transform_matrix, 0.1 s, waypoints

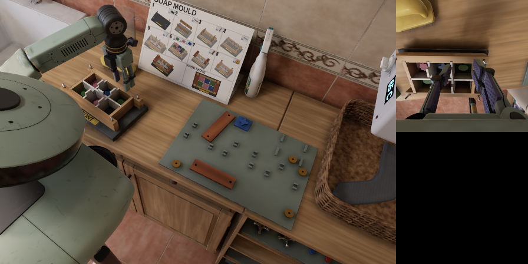R 569 227 127, 0 1 -100, -2 -100 -1, 48. Base. Camera 71 -371 911, 50 27 -82, 56 -82 7
matrix: 1.000 -0.021 0.004 0.569 -0.021 -1.000 0.011 0.227 0.004 -0.011 -1.000 0.127; gripper: 0.048
base: 0.000 0.000 0.000

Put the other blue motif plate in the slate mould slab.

matrix: 0.999 -0.041 0.003 0.594 -0.041 -0.999 0.010 0.172 0.003 -0.010 -1.000 0.128
